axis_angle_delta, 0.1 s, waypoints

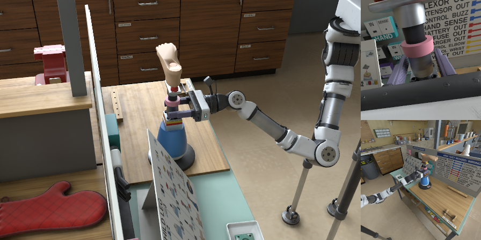R 868 60 1030, 100 0 -1, 1 -100 3, 53. Base. Camera 1108 1153 1865, -19 -76 -62, -97 22 3

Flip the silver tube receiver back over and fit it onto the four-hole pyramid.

position: 0.0 0.0 -0.1; rotation: -0.28 -0.93 0.24 0.5; gripper: 6.6
base: 0.0 0.0 0.0
